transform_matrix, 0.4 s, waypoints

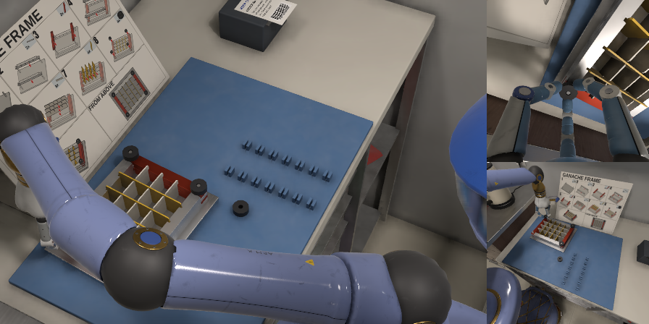R 632 46 873, 0 0 -100, -100 2 0, 23, tips 0 -19 146, 19 7 146, -18 9 146. Base. Camera 6 505 1912, 31 -55 -78, -88 -48 -2
matrix: -0.025 -1.000 0.003 0.632 -1.000 0.025 0.002 0.046 -0.002 -0.003 -1.000 0.873; gripper: 0.023; thumb: 0.000 -0.019 0.146; index: 0.019 0.007 0.146; middle: -0.018 0.009 0.146
base: 0.000 0.000 0.000

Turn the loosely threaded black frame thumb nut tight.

matrix: -0.028 -1.000 0.003 0.632 -1.000 0.028 0.003 0.046 -0.003 -0.003 -1.000 0.872; gripper: 0.033; thumb: 0.000 -0.025 0.146; index: 0.024 0.010 0.146; middle: -0.023 0.012 0.146
base: 0.000 0.000 0.001
